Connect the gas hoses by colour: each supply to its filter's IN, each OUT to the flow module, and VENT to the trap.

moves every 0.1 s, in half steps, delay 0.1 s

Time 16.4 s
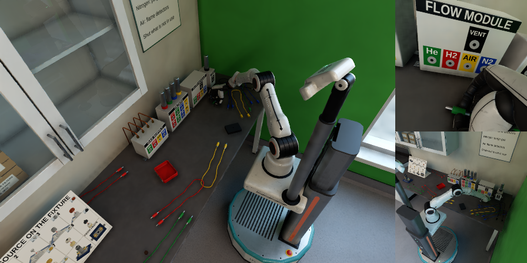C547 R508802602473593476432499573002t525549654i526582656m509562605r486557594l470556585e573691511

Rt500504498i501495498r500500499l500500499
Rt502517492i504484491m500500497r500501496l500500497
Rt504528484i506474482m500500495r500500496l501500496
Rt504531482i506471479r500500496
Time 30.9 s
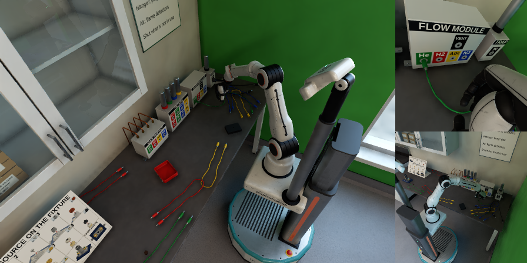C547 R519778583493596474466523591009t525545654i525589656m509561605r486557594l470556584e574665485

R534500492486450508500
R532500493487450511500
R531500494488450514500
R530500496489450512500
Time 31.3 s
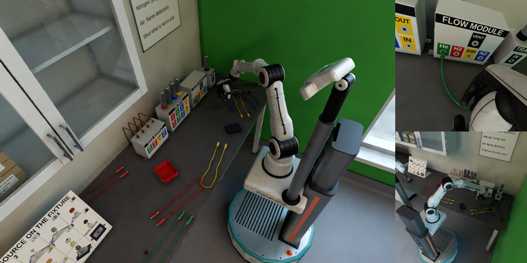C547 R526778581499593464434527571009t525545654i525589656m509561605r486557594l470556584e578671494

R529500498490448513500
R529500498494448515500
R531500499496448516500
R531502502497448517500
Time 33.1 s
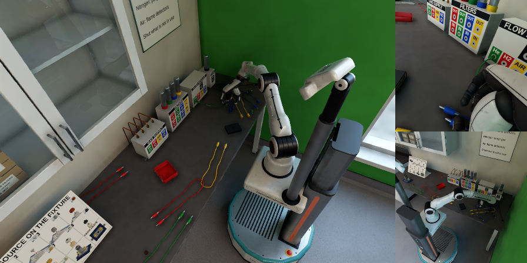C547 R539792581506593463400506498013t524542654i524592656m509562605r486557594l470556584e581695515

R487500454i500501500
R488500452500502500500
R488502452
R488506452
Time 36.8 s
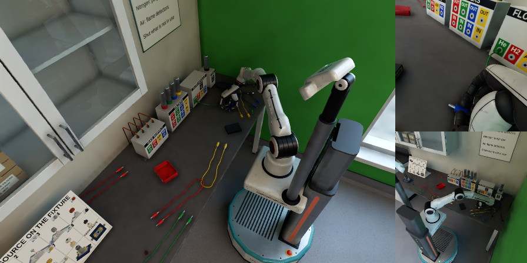C547 R536803580506593463400506499000t526553652i526582653m509562598r486557588l470557579e580699517

Rt501514493i503486493m500500496r500501496l500501497
Ri500485492m500500496r500501496l500501497
Rt505522486i495481488m500500496r500501496l500501497
Rt507525484i502476485m500500496r500501496l500501497
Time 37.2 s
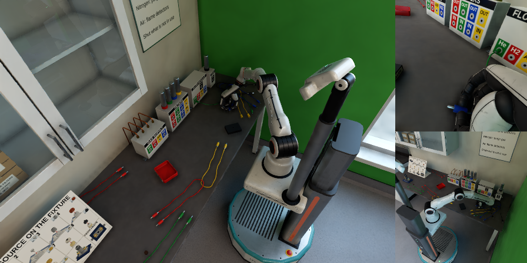C547 R536802580506593463400506499000t523553652i526582653m509562593r486558583l470558575e580699517

Rt506529483i506472483m500501496r500501496l500501497
Rr499502497
Rm500502498l500501499
Rt506529483r499502499
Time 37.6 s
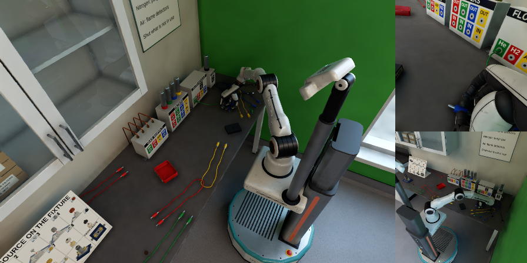C547 R536802581506593463400506499000t524554652i526581654m509563589r486559579l469559572e580699517

Ri506472482r500502499
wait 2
R500476496
R500446496501502498500
R495422488499508493500
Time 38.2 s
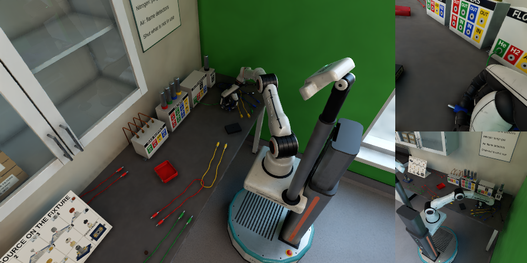C547 R536799580506593463400506499000t524554653i526581655m509564589r486561579l469560572e580696515

R490420478500516484500t506527485i505474484
R480444466497528473500t506529482i506472481
R476472457495538465500t507530482
R474492453494542462500
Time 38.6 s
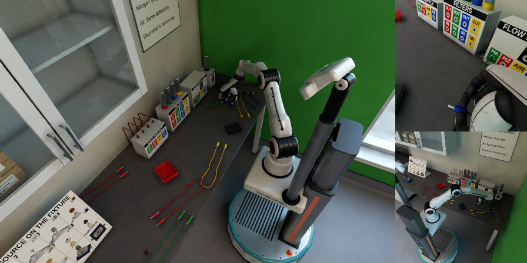C547 R534786576512591461402518512000t524554653i527581655m509564589r486561579l469560572e578685508

R474494453495542465500
R475496456497544469500
R476496461501542473500
R477494464507542476500
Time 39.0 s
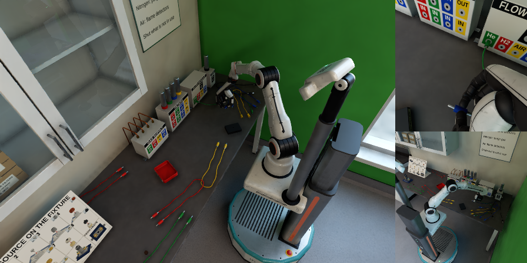C547 R529785565521584451422545544000t524554653i526581655m509564589r486561579l469560572e573673495

R477494468510540478500
R478494474514538480500
R479496476515538481500
R478496478515538481500
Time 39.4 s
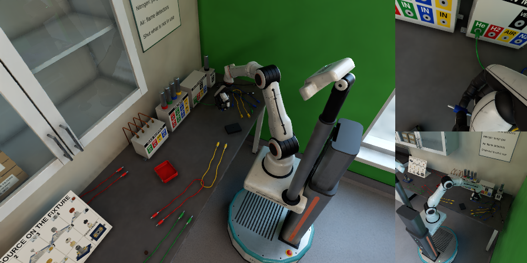C547 R524784559519585451448551568000t524554653i526581655m509564589r486561579l469560572e570666485

R477496480515536481500
R474494481519538483500
R471494479520540486500
R465494480522544490500
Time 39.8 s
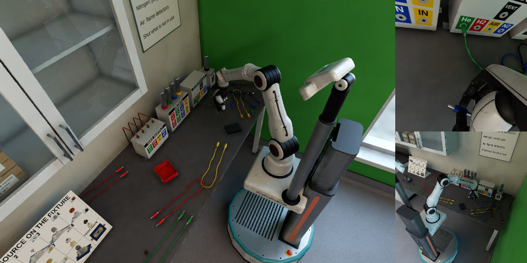C547 R518784555516589456477546585000t524554653i526581655m509564589r486561579l469560572e567662477

R460496482526546494500
R455496482531542499500
R454496483530538503500
R449496480530538508500
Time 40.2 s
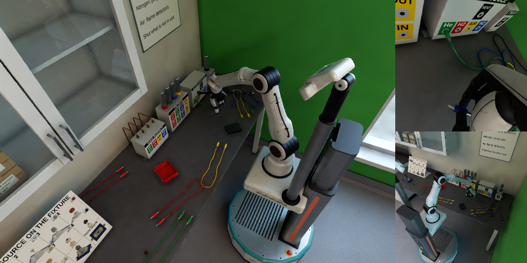C547 R508783552506596471508528596000t524554653i526581655m509564589r486561579l469560572e564660469

R444498477530538512500
R439498474531538518500
R435498472528534523500
R432500470528530527500
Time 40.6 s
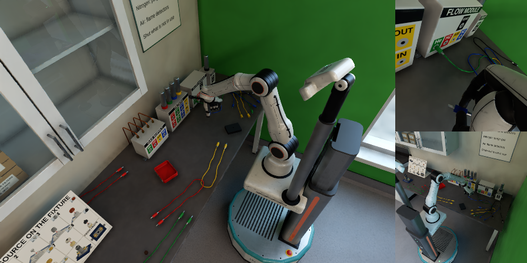C547 R494783548490599494533509594000t524554653i526581655m509564589r486561579l469560572e560659463

R421510478525528528500
R408522492523524525500
R407534514516516516500
R416542535507506508500
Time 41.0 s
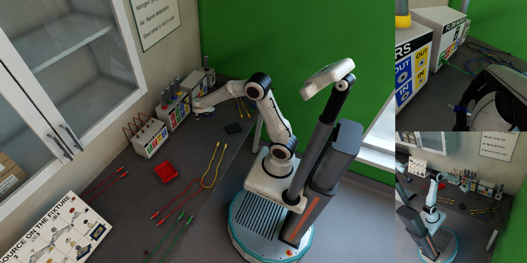C547 R475786546473595515549500587000t524554653i526581655m509564589r486561579l469560572e548665464

R433534540
R449520533
R473506519
hold
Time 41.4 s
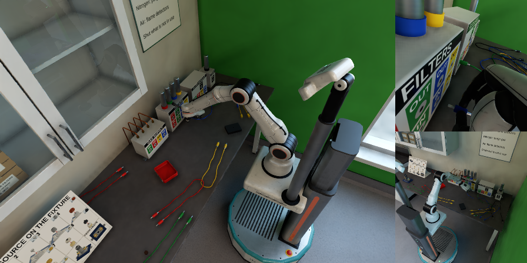C547 R460793554471594517550500586000t524554653i526581655m509564589r486561579l469560572e538674469

R503496502t508529482
Rt507525486i505476485m500501499r499501499l500500499
Rt507521488i504479487m500501497r499501497l500501498
R499498502t505518491i503483490l500501497
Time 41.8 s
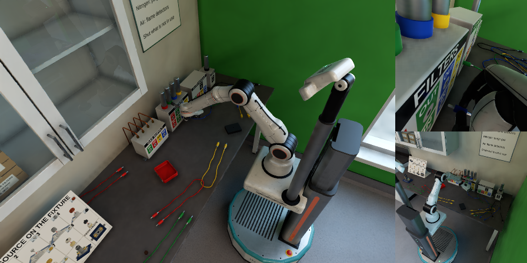C547 R460793554471594517550500586000t524554653i526581655m509564588r486561579l469560572e539674469

R495498502t505514493i503487493m500501498r500502498l500501499
R492498502t504512494i502488494m500500501r500501501l501500501
R491498504
hold
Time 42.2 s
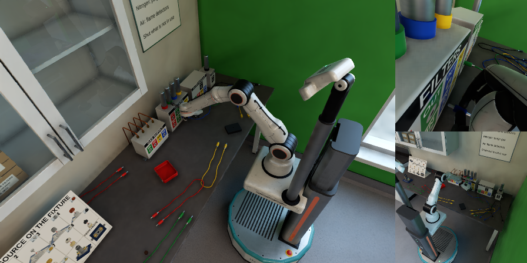C547 R459793555471594517550500586000t526553653i526581655m509565586r486562577l468561570e538675470

R500498500t503513494m500499502r500499501l501499501
hold
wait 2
R502498501500496500500
R502498501500488500500
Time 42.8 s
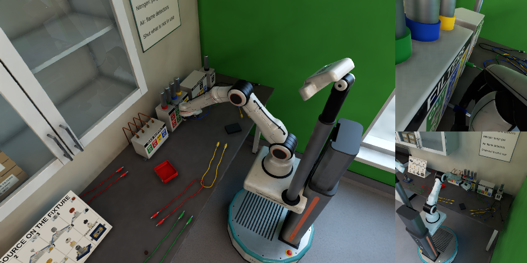C547 R458793555471594517550500587000t526553653i526581655m509564589r486561579l468560572e538675470

R499498502
R496498502t503514494i503487493
R494498503t503515493i503485492
R494498503t502513494i502488493
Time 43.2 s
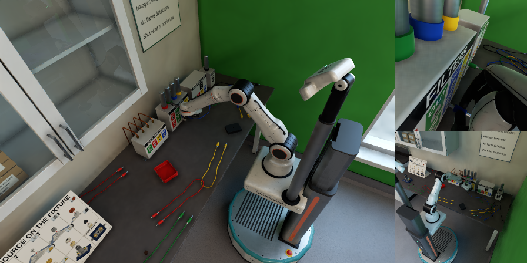C547 R457793555470594516546500589000t526553653i526581655m509564589r486561579l468560572e538675470

R494498503
R493498505t503514494i503487493
R492498507t504518491i504483490
R490498506t504521489i504480488
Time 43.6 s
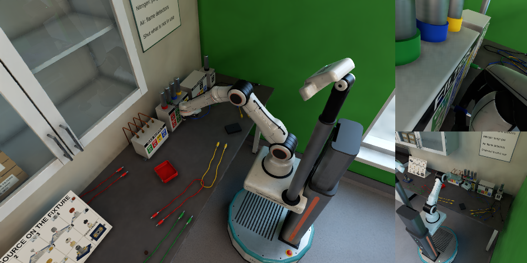C547 R456793556470594516546500589000t525553653i527581655m509564589r486561579l468560572e537676471

R489496503502498501500t504524487i502476484
Rt506526485i498472480
Rt508529482i504470478
R500498500i506471479
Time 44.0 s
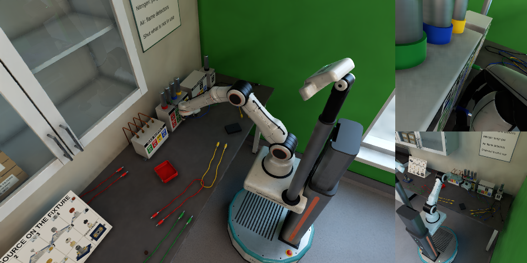C547 R454793557470594516545499589000t523554653i527581655m509564589r486561579l468560572e537677471

Ri506472480
R499498502
R496498502
R495498504
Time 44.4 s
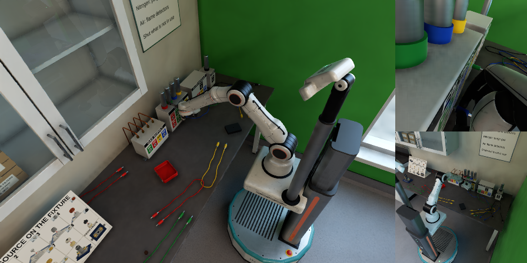C547 R454793557470594516545499589000t523554653i526581655m509564589r486561579l468560572e536677471

R494498503
R494498503
hold
hold
R498500503500506500500t506518491i504481489
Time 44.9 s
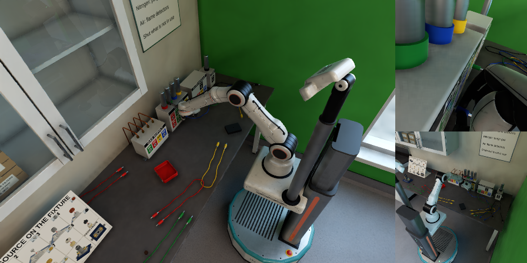C547 R454793557470594516545499589000t523554653i526581655m509564589r486561579l468560572e536677471

R500502504500512500500t501503499i501496499
R502502504500510500500t500499500i500501500
R503504502t500499500i500502500
R512506495t501499500i500502500
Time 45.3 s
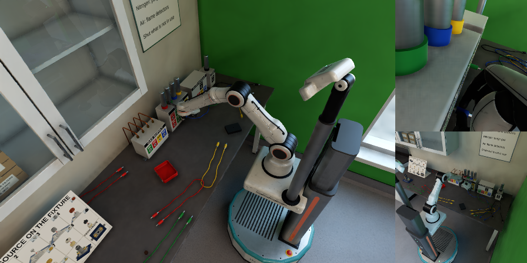C547 R454793557470594518550499586000t522551653i526582655m509564589r486561579l468560572e535678471

R522506490t501498500i500503500
R529506485
R529504485t500499500i500502500
R518500489
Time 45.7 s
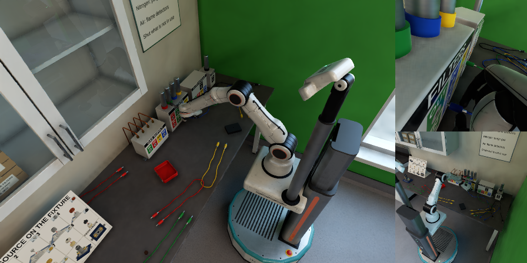C547 R458795555470594518551499586004t523549653i526585655m509564589r486561579l468560572e537676470

Rt501498501m500498507r500498506l501498505
Ri499501501m500497510r500498505l500498504
R503498499t501498501m500498511r500497509l501497508
R503498499t500503501i499499501m500500511r500498511l501497509
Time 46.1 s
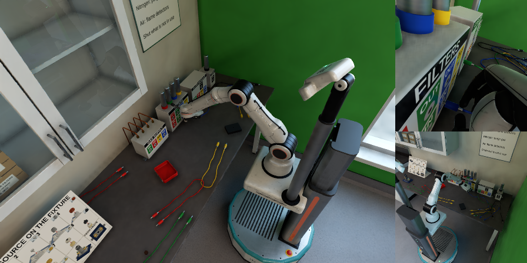C547 R460795554470594518551499586005t524548654i525586656m509561597r486559584l468558576e538675470

Rt500505501i500495501
hold
Rt501504500i501494500
Rt500503500i501494499
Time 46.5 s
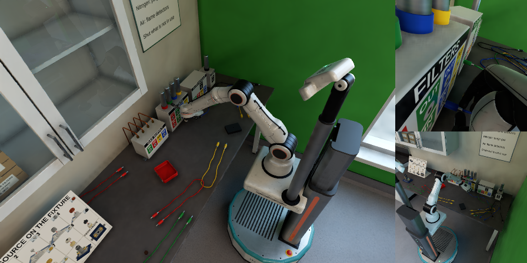C547 R460795554471594518551499586000t524552655i525583658m509561605r486557594l469555584e538675470

Rt500503500i501494499
Rt500503500i500498500
Rt501505497i501493497m500500499r500500499
Rt503519489i504481488m500500496r500500496l501501497
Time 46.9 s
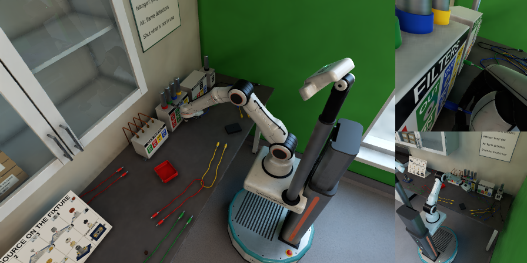C547 R460795554471594518551499586000t524554655i526579658m509561605r486557594l469555584e538675470

Rt505530481i507470479m500499495l501501496
Rt505533478i507469476m500500495r500500496
R494494499t505531480i507469478m500500495r500500496l501501496
R487490499i507470478m500500495r500500496
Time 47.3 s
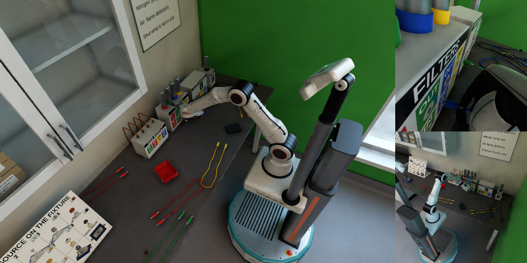C547 R460795554471594518551499586000t526558652i527577655m509561599r486557589l470556580e538675470

R479490500m500500496r500501496l501501497
R472492500i507470479m500500496r500501496l500501497
R468494500t504529482m500500496r500501496l500501497
R467492502m500500496r499501496l500501497
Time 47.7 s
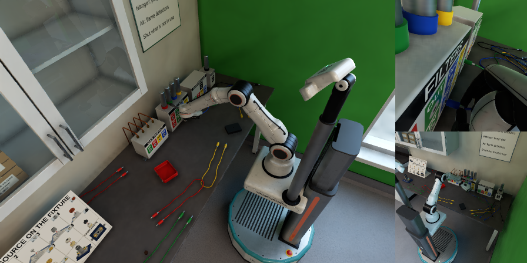C547 R458795553471594518552500585000t526558652i526577655m509561593r486558584l470558576e536677470

R468490505m500501497r499501497l500501497
R469490506500496500500m500502498r499501497
Rm500502498r500502498l500501498
hold
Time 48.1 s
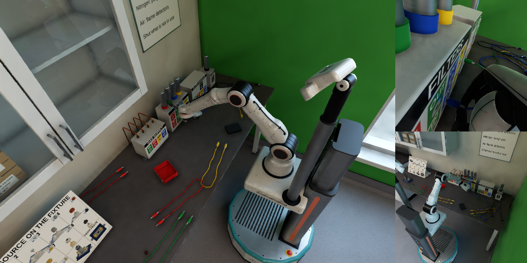C547 R458795553470594518553500585000t526559651i526578655m509563590r486559580l469559573e536677470

Rm500501499r500502499
R468488507
R466488508
R463488509
R460488510
hold
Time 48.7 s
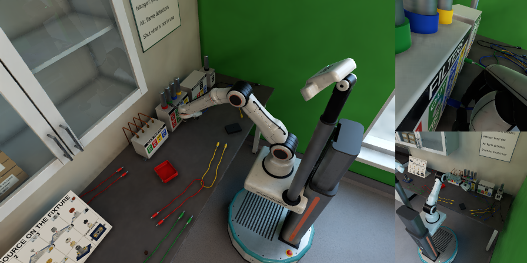C547 R457795553470594518553501585000t526560651i526578655m509564589r486561579l469559572e536677470

hold
hold
R468484505
R472484505t504526483
R492484507t503517489i505477487m500499504r500499502l501499502
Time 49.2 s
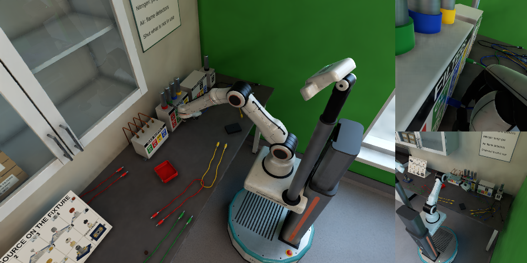C547 R456795554470594518553501585000t525560652i526579655m509564589r486561579l469559572e535677470

R511486509t500500498i501494496m500497510r500498505l501497508
R511488509t499487502i499508501m500498510r500497511l501498508
R507486504t499486502i498511501r500498507l501498510
R508466498t499486503i498512502m499500503
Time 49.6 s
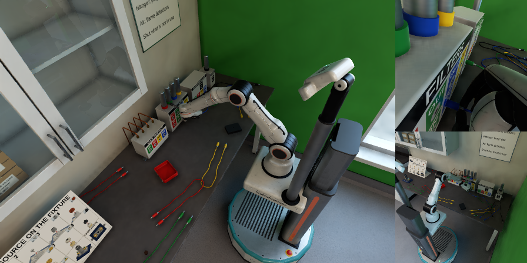C547 R458794555470594518551500586000t525553653i526581655m509561599r486558587l469557579e537676470

R520446493498498499500t500494501i499505501m499500503r500500503l501499504
R550432494496490495500t500499500m500500503
R580436502492482491500t500502500i500498500m500500503r500500503
R598458521486470488500m500500503r500500503
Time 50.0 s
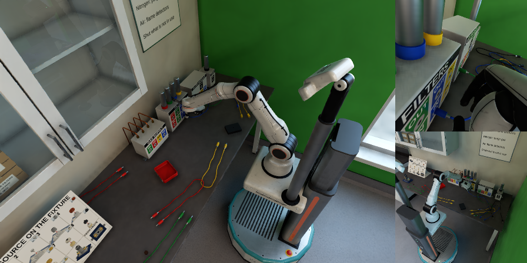C547 R468781554472595513544501590010t524544655i525590657m509561602r486558592l470556585e548666466

R606482540482460483500t500501500m500500503
R595494543484458484500
R580496537486462488500
R573496530488464489500m500501501
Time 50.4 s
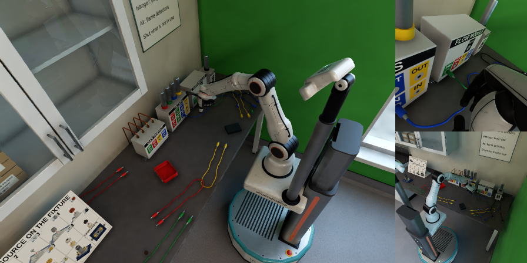C547 R488779562482598495516508598009t524545655i525589657m509561605r486557594l470556585e562660468

R568498527487464490500
R561498523487466495500
R557498521488468498500
R554498519488468498500
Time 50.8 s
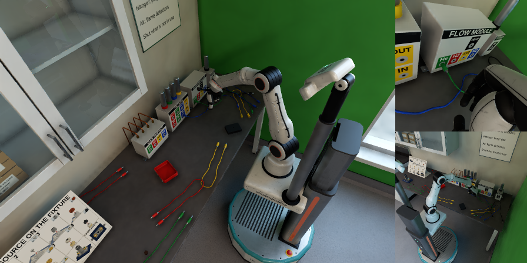C547 R502779567489598482491518598009t524545654i525589657m509562605r486557594l470556585e568660472

R551498520489468499500
R549498519490466501500
R549498519489466503500
R549498519490464506500
